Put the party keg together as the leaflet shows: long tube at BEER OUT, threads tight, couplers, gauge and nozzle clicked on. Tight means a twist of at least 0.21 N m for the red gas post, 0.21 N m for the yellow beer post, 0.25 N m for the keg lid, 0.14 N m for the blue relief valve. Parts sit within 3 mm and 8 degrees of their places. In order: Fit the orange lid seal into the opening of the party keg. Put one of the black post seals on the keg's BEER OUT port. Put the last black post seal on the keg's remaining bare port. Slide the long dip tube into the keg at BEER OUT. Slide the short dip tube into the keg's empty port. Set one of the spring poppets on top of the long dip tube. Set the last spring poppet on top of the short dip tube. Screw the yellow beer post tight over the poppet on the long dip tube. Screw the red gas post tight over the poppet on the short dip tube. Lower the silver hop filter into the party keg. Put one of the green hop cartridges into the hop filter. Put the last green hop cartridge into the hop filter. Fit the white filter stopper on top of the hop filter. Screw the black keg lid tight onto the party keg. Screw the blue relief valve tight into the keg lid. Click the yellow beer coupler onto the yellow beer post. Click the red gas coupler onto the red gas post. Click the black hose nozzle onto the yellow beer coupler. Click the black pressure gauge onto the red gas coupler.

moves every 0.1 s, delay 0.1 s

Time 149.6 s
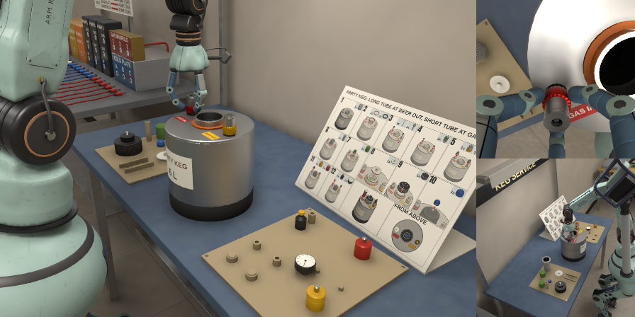C526 R470582499501600501463501407031t500478646i521512647m481513646e429476435

Rt500495500i503502499m496501500
hold
R501500500500496500500
R501500500500477500500
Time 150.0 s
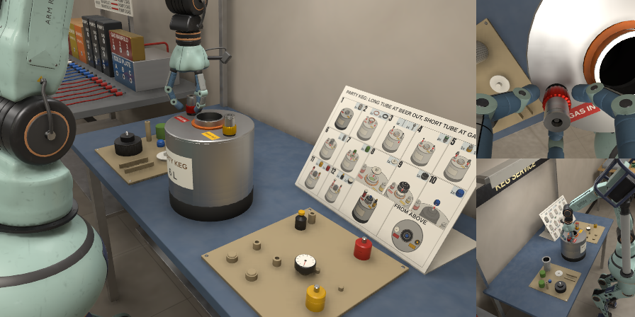C526 R470582499501600501464501407040t500472646i524515647m476514646e429476435

R500500500500456500500i500499500
R500500500500446500500
R500500499500443500500
R500500499500443500500
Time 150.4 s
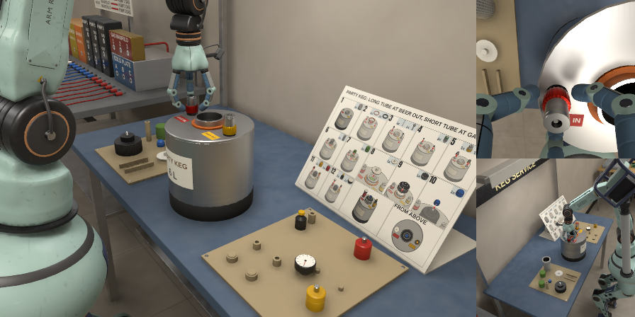C526 R470582499501600501527500404040t500472646i525514646m476514646e429476436

R500500500500444500500
R500500500500444500500
R500500500500445500500
R500500500500444500500
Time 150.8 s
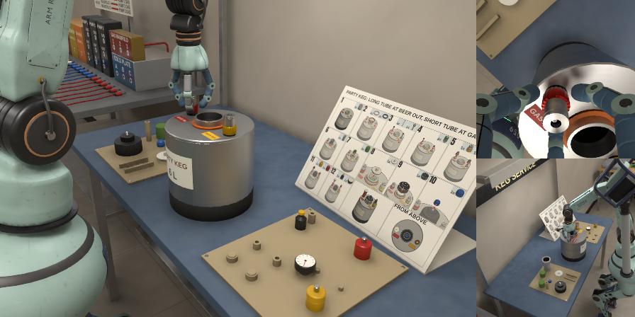C526 R470582499501600500591500458040t500472646i525514646m476514646e429476435

R500500500500444500500
R500500500500444500500
R500500500500444500500
R500500500500445500500
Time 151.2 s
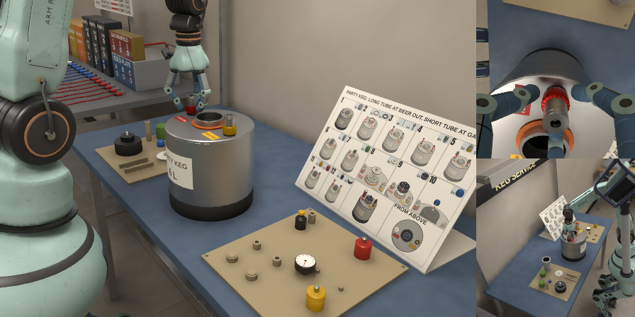C526 R470582499501600501592499540040t500472646i525514646m476514646e429476435

R501500500500445500500
R501500500500444500500
R500500500500445500500
R499500500500444500500
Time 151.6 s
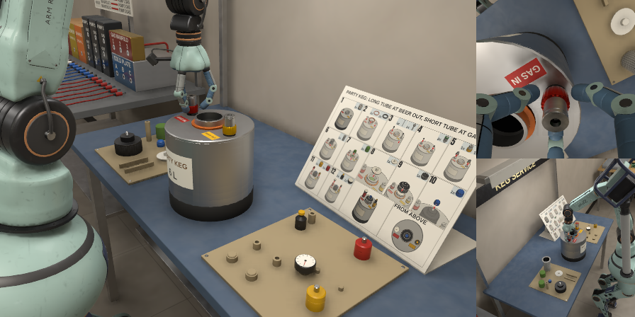C526 R471582499501600501531499595040t500472646i525514646m476514646e429476435

R500500500500444500500
R500500500500444500500
R500500500500445500500
R500500500500445500500
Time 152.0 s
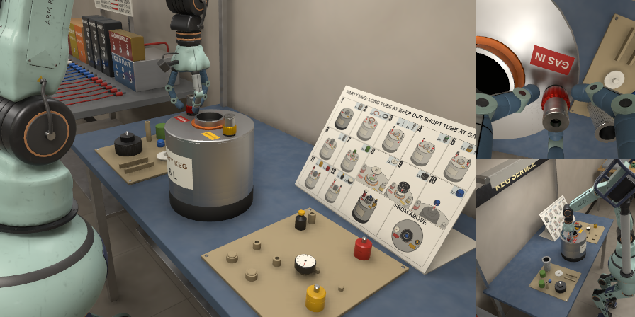C526 R470582499500600501449499586040t500472646i525514646m476514646e429476435

R500500500500445499500
R500500500500445499500
R500500500500448500500
R500500500500467500500
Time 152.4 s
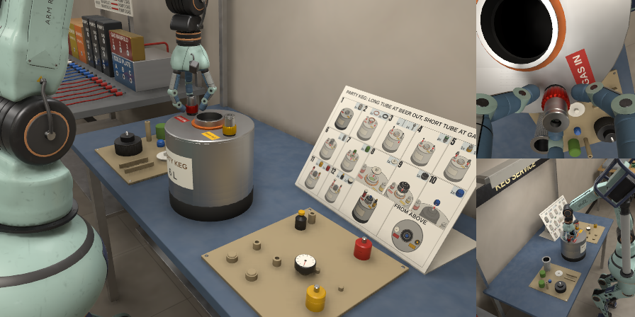C526 R470582499501600501402500520040t500472646i525514646m476514646e429476435

R500500500500489500500
hold
hold
Rt500505500i496498500m504498500
hold
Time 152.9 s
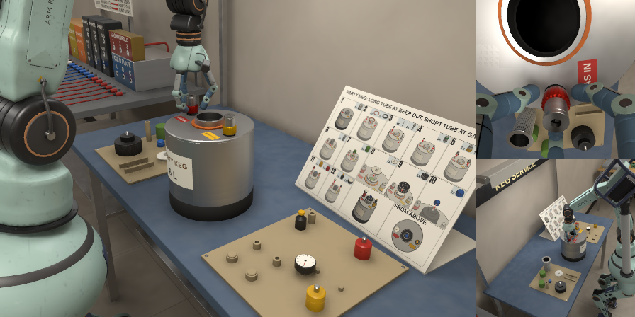C526 R470582499500600501400500501040t500472646i524514646m476514646e429476435

Rt500505500i496498500m504498500
Rt500505500i496498500m504498500
Rt500505500i496498500m504498500
Rt500499500i496498500m504497500
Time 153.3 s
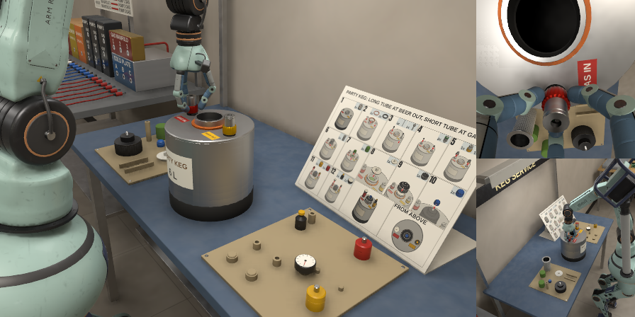C526 R471582499500600501400500501029t500478647i520511647m481512647e429476435

Rt500503498i496498498m503498498
Rt500508496i490494495m509494495
Rt500514494i485491492m515491492
Ri484491492m515491492
R500500500500504500500
R500500500500523500500
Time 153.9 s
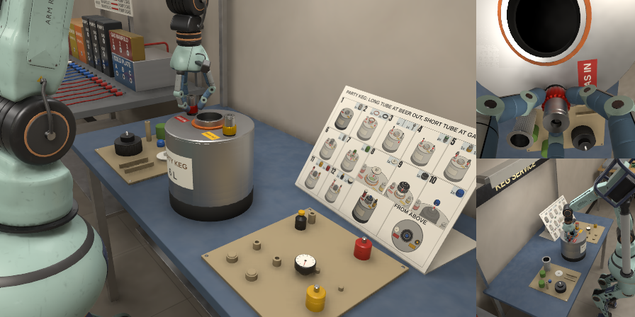C526 R470582499500600501400500501025t500480646i519510646m482511646e429476435

R500500500500544500500
R500500500500554500500
R500500500500555500500
R500500500500555500500
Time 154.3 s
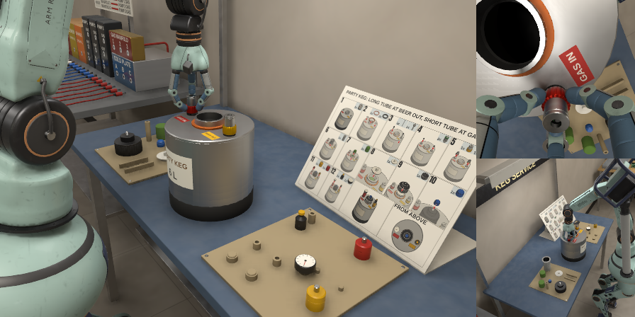C526 R470582498501600501416500554025t500480646i518510646m482511646e429476435

R500500500500556500500
R500500500500555500500
R500500501500556501500
R500500501500556501500
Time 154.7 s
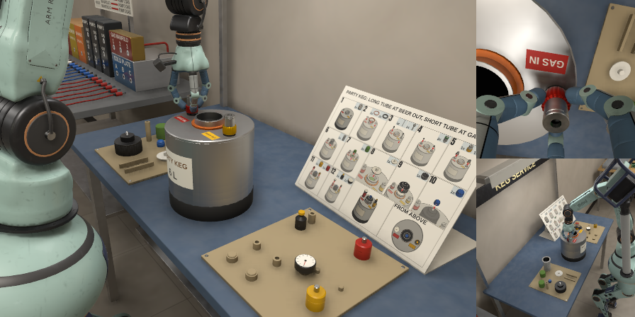C526 R470582498501600501483499599025t500480646i518510646m482511646e429476435

R500500500500555500500
R500500500500555500500
R500500500500555500500
R500500500500555500500
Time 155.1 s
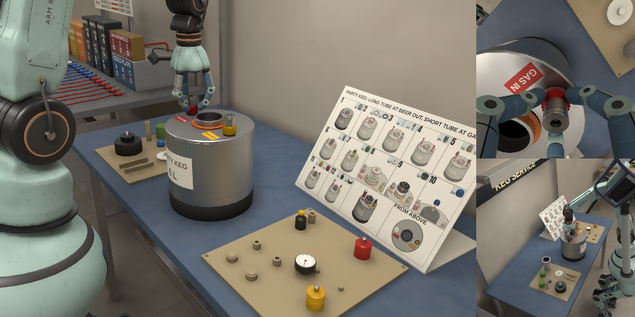C526 R470582498500600501563499578025t500479646i518510646m482510646e429476435

R500500501500556500500
R500500501500555500500
R500500500500556500500
R500500500500555500500
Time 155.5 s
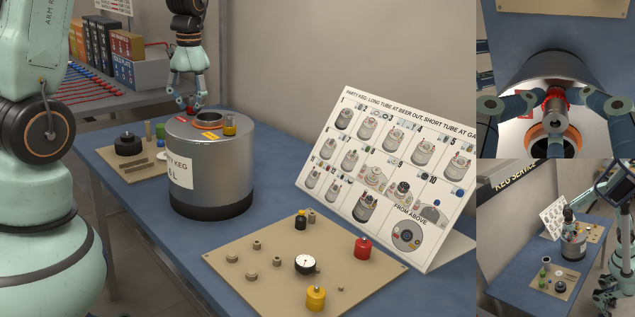C526 R470582499500600501600500506025t500479646i518510646m482510646e429476436

R500500500500554500500
R500500500500556500500
R500500500500555500500
R500500500500555500500
